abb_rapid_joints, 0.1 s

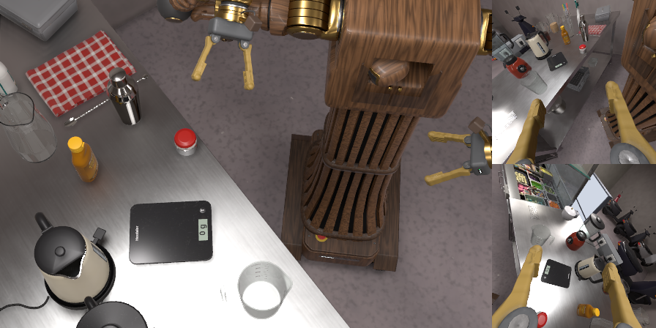R joints 159 96 87 136 90 95 18, 328 -401 508, 88 -4 -48, 15 -92 35, 100. L joints 145 47 35 124 6 -34 87, 370 75 342, -4 -86 -51, -100 8 -5, 100. Torso joints 520. Camera 1053 -263 1642, -43 -5 -90, -12 99 0
T_ROB_R: MoveAbsJ [158.9,95.6,87.3,136.2,90.3,94.8,18.1], vmax, fine, tool0;
T_ROB_R: g_MoveTo 100.0;
T_ROB_L: MoveAbsJ [145.5,46.8,35.4,124.3,6.3,-34.1,87.3], vmax, fine, tool0;
T_ROB_L: g_MoveTo 100.0;
Set_torso [519.9];

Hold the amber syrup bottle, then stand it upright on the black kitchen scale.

T_ROB_R: MoveAbsJ [158.9,95.9,87.1,136.4,90.2,94.7,18.0], vmax, fine, tool0;
T_ROB_L: MoveAbsJ [145.5,46.9,35.4,124.4,6.3,-34.2,87.3], vmax, fine, tool0;
